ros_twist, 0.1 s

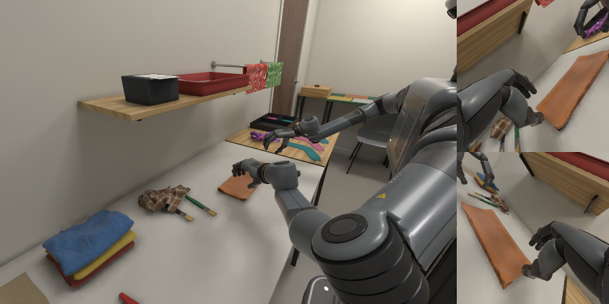R 551 -229 885, 39 22 -89, 74 50 45, 45, tips 17 17 123, 26 78 124, 6 78 124, -15 79 121. L 536 90 887, 42 -18 -89, -79 40 -46, 44, tips 17 -17 123, 26 -78 125, 6 -78 124, -15 -79 121. Base. Camera 262 688 1317, 46 -77 -43, -85 -52 2

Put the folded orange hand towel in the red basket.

right_twist: {linear: {x: 0.023, y: -0.004, z: -0.005}, angular: {x: -0.13, y: 0.15, z: 0.49}}
right_gripper: {position: 0.048}
right_thumb: {thumb_x: 0.000, thumb_y: 0.000, thumb_z: 0.000}
right_index: {index_x: 0.000, index_y: 0.000, index_z: 0.000}
right_middle: {middle_x: 0.000, middle_y: 0.000, middle_z: 0.000}
right_ring: {ring_x: 0.000, ring_y: 0.000, ring_z: 0.000}
left_twist: {linear: {x: 0.026, y: 0.005, z: -0.003}, angular: {x: 0.10, y: 0.15, z: -0.53}}
left_gripper: {position: 0.047}
left_thumb: {thumb_x: 0.000, thumb_y: 0.000, thumb_z: 0.000}
left_index: {index_x: 0.000, index_y: 0.000, index_z: 0.000}
left_middle: {middle_x: 0.000, middle_y: 0.000, middle_z: 0.000}
left_ring: {ring_x: 0.000, ring_y: 0.000, ring_z: 0.000}
cmd_vel: {linear: {x: 0.000, y: 0.000}, angular: {z: 0.00}}
